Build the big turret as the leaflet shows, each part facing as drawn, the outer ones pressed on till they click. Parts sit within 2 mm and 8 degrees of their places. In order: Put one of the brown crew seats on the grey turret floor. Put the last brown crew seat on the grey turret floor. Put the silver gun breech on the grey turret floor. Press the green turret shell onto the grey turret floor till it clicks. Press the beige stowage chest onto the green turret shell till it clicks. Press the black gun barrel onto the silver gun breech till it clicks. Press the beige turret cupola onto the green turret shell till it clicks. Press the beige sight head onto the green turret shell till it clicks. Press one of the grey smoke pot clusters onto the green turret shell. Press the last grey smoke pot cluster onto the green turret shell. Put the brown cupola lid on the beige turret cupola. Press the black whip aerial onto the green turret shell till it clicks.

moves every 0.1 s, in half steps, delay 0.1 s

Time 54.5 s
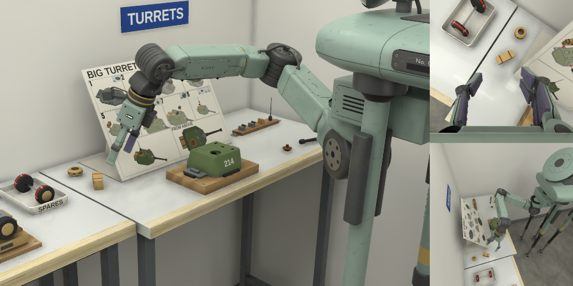C520 R445624579463592514513490599075e542579619

R463514503507468483500
R458520507503472478500
R457524511499476473500
R459528517496480470500
R466528523493482469500
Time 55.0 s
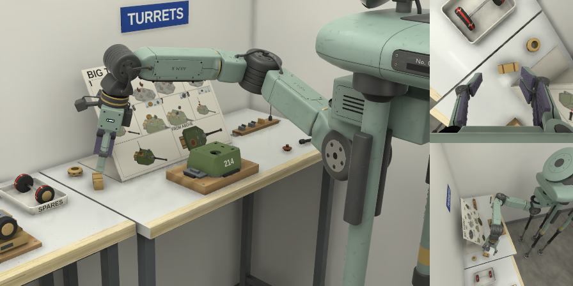C520 R434629581481598507486490599075e528583612

R473526525494482470500
R483520519494484477500
R490514514494486483500
R494508508497492491500
hold
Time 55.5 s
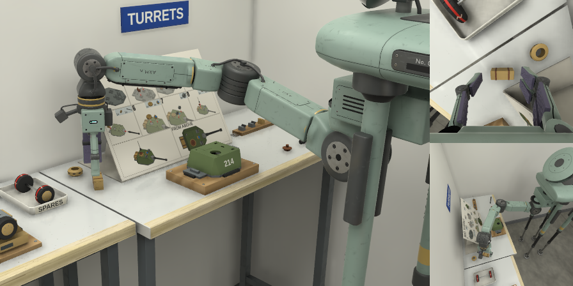C520 R430634585500600499472501596075e517587605

hold
hold
R501520502
R501538502
R501544502
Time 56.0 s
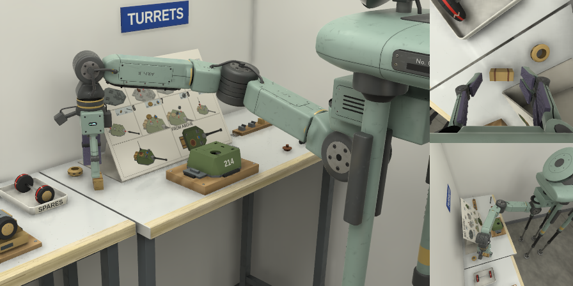C520 R430638585500600500472500596075e517588606

R500532500
R500518500
R500508500
hold
R500500500500500500477
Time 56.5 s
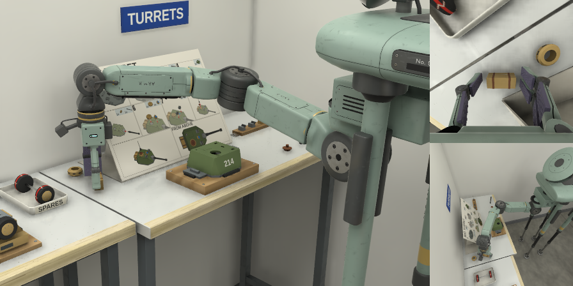C520 R430643585500600500472500596075e518591606

hold
hold
hold
hold
hold
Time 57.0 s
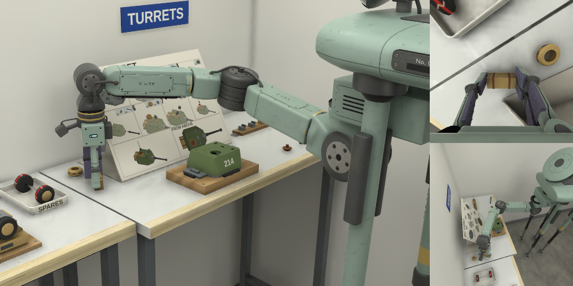C520 R430643585500600500472500596054e518591606

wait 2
R502480495501498504500
R506462487503496509500
R515452478505492520500
R525454470506488528500
R543462472508484529500
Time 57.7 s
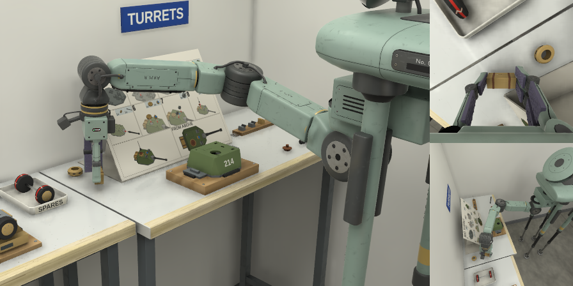C520 R432635582490599503468494595054e525586611

R561470476510482528500
R582480486513478523500
R597488499512478517500e598496550
R605494516513478508500
R603496527510478499500
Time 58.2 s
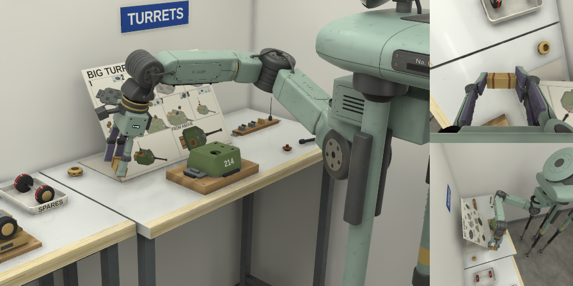C520 R451629578468594509455476586054e548582623

R604494535508474487500
R601494538503474480500
R599498539499480473500
R596502538493486469500
R583508530490486467500
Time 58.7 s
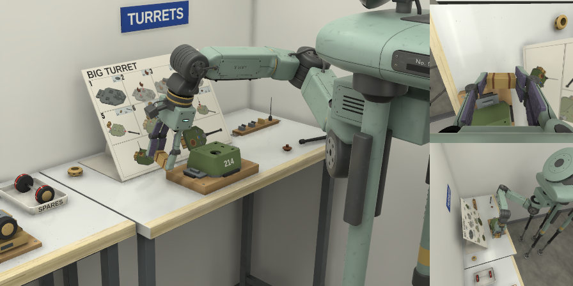C520 R478628587479597508436480575054e569583628

R564514524489486470500
R542516517491488476500
R525514510494492483500
R510508505499496490500
hold
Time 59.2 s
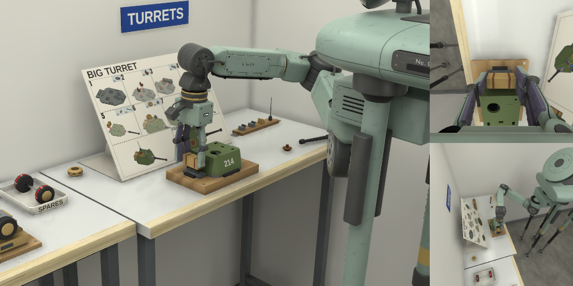C520 R490632591499600499427499568054e572585629

R500500500
hold
hold
R500508500
R500514500499498498500
R500514500
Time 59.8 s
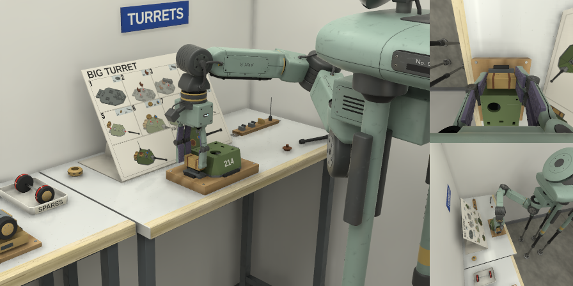C520 R490633591500600500427500568054e572586629

R501506502
R500502500
R498502501
R497502499
R499500498
